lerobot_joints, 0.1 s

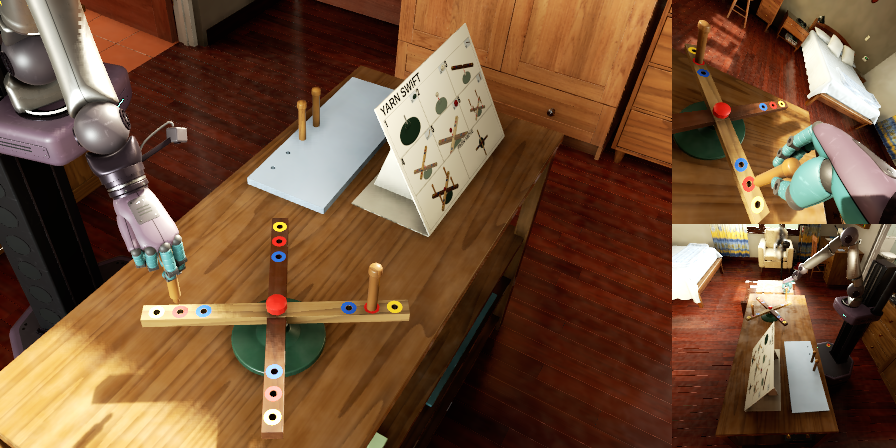R joints 31 26 -9 107 27 11 -27, 480 -311 200, 0 0 -100, 81 -59 0, 10, tips 15 32 124, 23 57 125, 6 56 125, -10 43 56, -22 42 51. Torso joints 697. Camera 929 -912 979, -20 69 -69, 96 29 2
{"j1.pos": 31.4, "j2.pos": 26.2, "j3.pos": -8.9, "j4.pos": 107.2, "j5.pos": 27.3, "j6.pos": 10.9, "j7.pos": -27.0, "grip.pos": 10, "thumb_x.pos": 14.6, "thumb_y.pos": 32.4, "thumb_z.pos": 123.8, "index_x.pos": 23.5, "index_y.pos": 57.4, "index_z.pos": 125.4, "middle_x.pos": 5.5, "middle_y.pos": 56.4, "middle_z.pos": 125.1, "ring_x.pos": -9.7, "ring_y.pos": 43.2, "ring_z.pos": 55.6, "little_x.pos": -22.2, "little_y.pos": 42.2, "little_z.pos": 51.0, "t1.pos": 696.7}

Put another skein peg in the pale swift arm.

{"j1.pos": 34.1, "j2.pos": 27.3, "j3.pos": -5.8, "j4.pos": 107.7, "j5.pos": 28.4, "j6.pos": 8.9, "j7.pos": -28.7, "grip.pos": 0, "thumb_x.pos": 15.7, "thumb_y.pos": 45.4, "thumb_z.pos": 119.9, "index_x.pos": 22.0, "index_y.pos": 50.0, "index_z.pos": 122.8, "middle_x.pos": 5.5, "middle_y.pos": 50.4, "middle_z.pos": 122.5, "ring_x.pos": -9.8, "ring_y.pos": 42.5, "ring_z.pos": 55.8, "little_x.pos": -21.9, "little_y.pos": 42.2, "little_z.pos": 51.1, "t1.pos": 696.7}
